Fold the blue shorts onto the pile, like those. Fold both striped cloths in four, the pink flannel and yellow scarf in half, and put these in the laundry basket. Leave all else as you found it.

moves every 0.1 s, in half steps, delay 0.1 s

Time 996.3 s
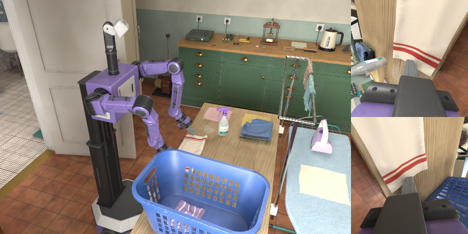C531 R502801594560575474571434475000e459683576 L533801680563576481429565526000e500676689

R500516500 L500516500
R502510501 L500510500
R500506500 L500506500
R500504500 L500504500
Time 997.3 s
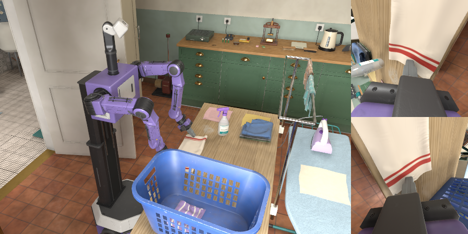C531 R502803594560576475571435474000e459684576 L533803680562576481428565526000e500678689

R479504508501500503500 L483504508
R473504512 L476504509501500503500
R466504511 L473504510
R464504512 L472504509
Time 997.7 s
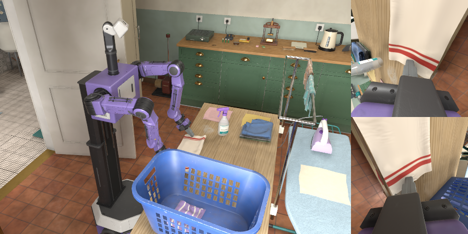C531 R498803596560576475572435474000e459684576 L529803681562576481428565525000e500678689

R466504513 L473504510
R468504512 L475504511
R473504510e498508495 L478504510e503506503
R477502507 L481502507
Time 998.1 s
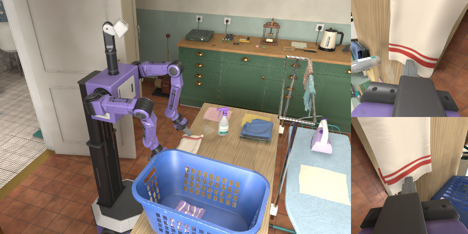C531 R492803598560576475572435474000e459685576 L525803683562576482428565526000e500678688

L488502503
R493502501500500500510 L493502501500500500510
R497494501500500500508 L497494501500500500508
R493488501501500503511 L495488502501502503511
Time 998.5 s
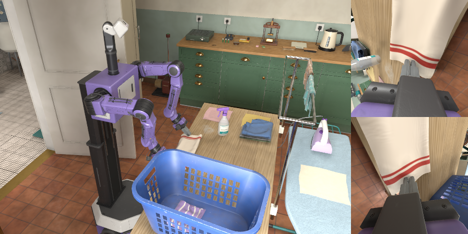C531 R490802598560576475572435474006e459685575 L523802683562576481428565525006e500678688

R500478500 L502478501
R500474500499500502504 L502472501500500500512
R500474500 L497474501
R498480499 L498480499500500500500
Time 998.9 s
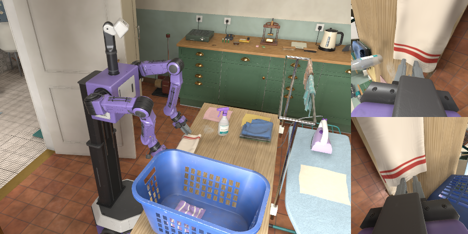C531 R490799598559576475572436474019e458682575 L524799683562576481428565526020e499674689

L498488499
R502496501
hold
hold
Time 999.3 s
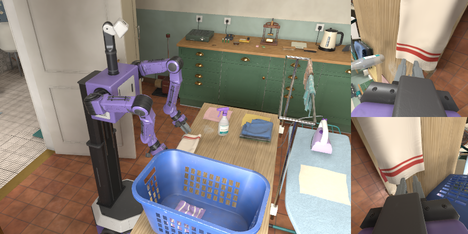C531 R490797598559576475572436474019e458680575 L523797683562577481428564526020e499671689

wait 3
R498500499
hold
hold
L500500500
hold
hold
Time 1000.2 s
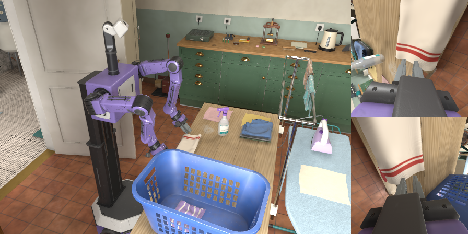C531 R490797598559576475572436474019e458680575 L523797683562576481428564526020e499671689

R489498504500502496504 L507492494500496509500
R479494508498502490508 L515484487500492520503
R473494512497504488500 L520476481501490527500
R473494512497504488505 L519476478500490529500
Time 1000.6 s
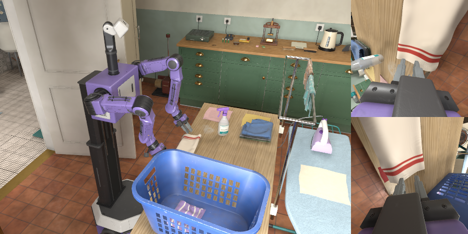C531 R487796599562573473569432474027e458681575 L526794681555582484421557523023e498665692

R473496512497504488500 L518476475502490529500
R473498512496504485505 L517476473501488531503
R475498511495504482500 L516478470500486533500
R475500511493506481504 L515480467500482533500
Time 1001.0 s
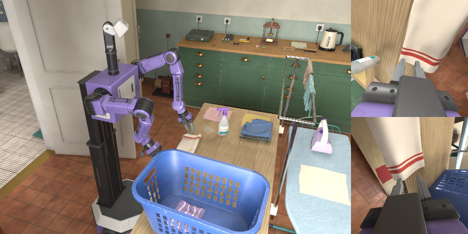C531 R482795602568566470561425474037e459687577 L529790677539591488410540516026e494657693

R474504512491508481500 L512484464500478529500
R474508512490510480505 L509484460501472527503
R474514512489510477500e501576518 L508486455502468525500
R477518511489510477505 L508486453502466525500
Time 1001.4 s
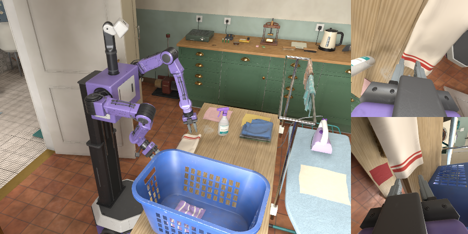C531 R478797604574555462549417476046e460699581 L531787669523597493403523500029e488656682

R482522511489510477500 L504490449502466525500
R486522511489510477504 L501492450500466524503
R491520509488510479500 L498496451501466522500e488522468
R495520506488510479500 L497498454501466518500e496520480
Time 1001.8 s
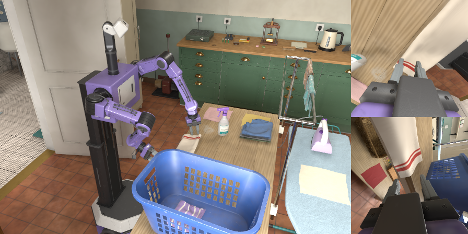C531 R475800605578542454537409479055e459710584 L532785661510599497402510481032e484658673

R497520505488508479500 L495498454501466512500e497518483
R498520504487506481500 L494500455501468507500e495512487
R499512502491504487500 L495500469500478504500e507506503
R499506502496502494503 Le521498525
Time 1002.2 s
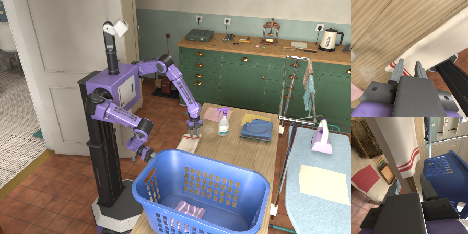C531 R474804606580527447523404485055e454724589 L531785652503600499409503460032e483662670

Le530494540
Le530494545
Le528498544
Le528500544
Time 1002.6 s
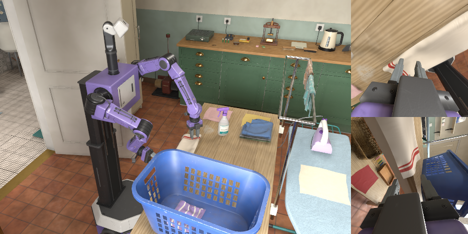C531 R474804607580527447522404485058e454725589 L531785652503600499409502459032e489661677

L499498497500500500503e527502541
R503504499495502496500 L498498486500492500500e517506521
R503512499492504490503 L494500471501480503500
R503518499490506484500 L491500458500474504500
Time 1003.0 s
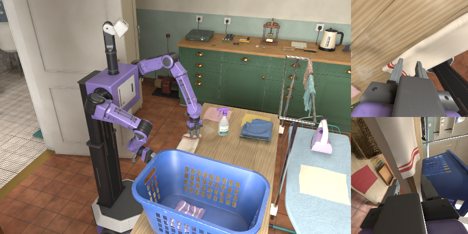C531 R475805607580523445519403488061e453727590 L530785650502600499411502454035e492662682

R503520499490506484500e482536529 L490500454500472504500
R504514500492504488500 L492500465501480503500
hold
hold
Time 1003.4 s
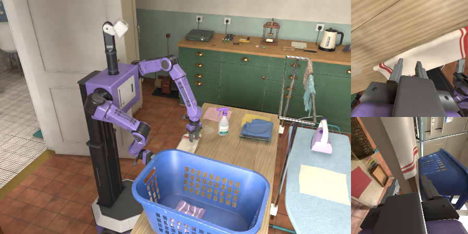C531 R475808606580513442511401492061e450732594 L529785643500600500418500442035e490664677

hold
hold
hold
L500498500
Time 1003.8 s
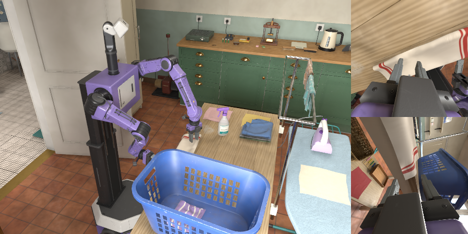C531 R476808607580513442511401492061e451732594 L529785643500600500418500442035e490664677

hold
R500498500e507500499 Le498502504
Re515498505 Le495504506
Re524494515 Le492506507
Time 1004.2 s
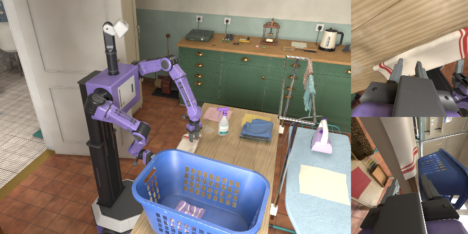C531 R476808606580513442511401492061e451732594 L529785643500600500418500442035e490664678

Re526490525 L500498500e492508507
R500498500500500500500e525490527 Le490508508
Re524492529 Le489512510
Re522492528 L500498500e488514512
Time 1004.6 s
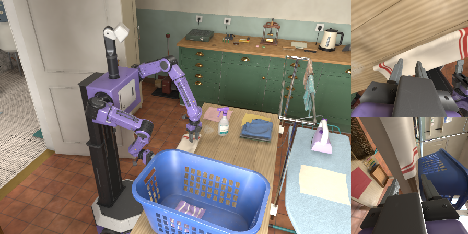C531 R475808607580514442511401492061e455731597 L529785643500600500418500442035e488666679

Re521494527 Le488516512
Re518494524 Le486516511
Re516496523 Le486518511
Re515496520 Le485518513
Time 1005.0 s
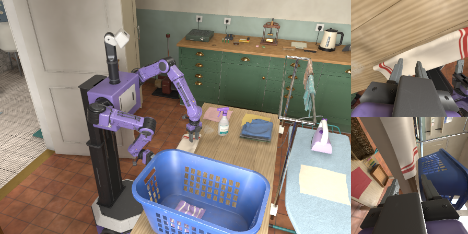C531 R475808607580514442511401492061e459730602 L529785643500600500418500442035e486668681

Re511498518 Le485520513
R500500500e510498516 Le485520513
Re509498515 L500500500e485522513
Re506500511 Le485524513
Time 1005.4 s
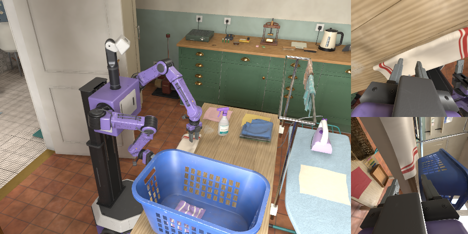C531 R475808607580514442511401492061e462729605 L529785643500600500418500442035e483673684

Re506500507 Le485524513
R500500500e504502506 L500500500e486522511
Re502502505 Le490518508
Re500502504 Le492516507
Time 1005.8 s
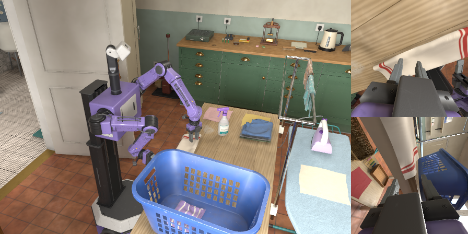C531 R475808607580514442511401492061e463729606 L529785643500600500418500442035e480677686

R500502500
Re501502503 L500502500e496510505
Le497506501
hold
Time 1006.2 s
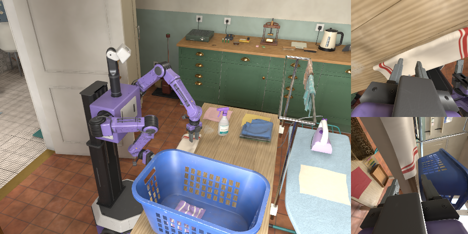C531 R475808607580514442511401492061e463729606 L529785643500600500418500442035e479678687

hold
hold
hold
Le520506524
Le539514553
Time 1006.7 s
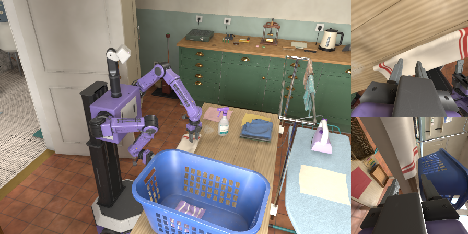C531 R475808606580514442511401492061e463729606 L529785643500600500418500443035e480679688

Le553522571
Le556532574
L500500500e556540574
Le555552572
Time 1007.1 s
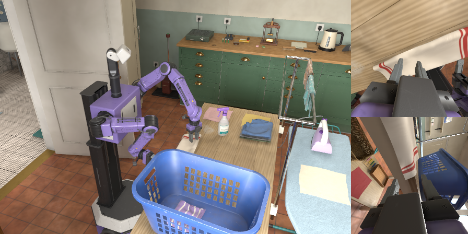C531 R475808607580514442511401492061e463729606 L529785643500600500418500443035e490684702

Le551560570
Le548568564
Le543576559
Le539584553
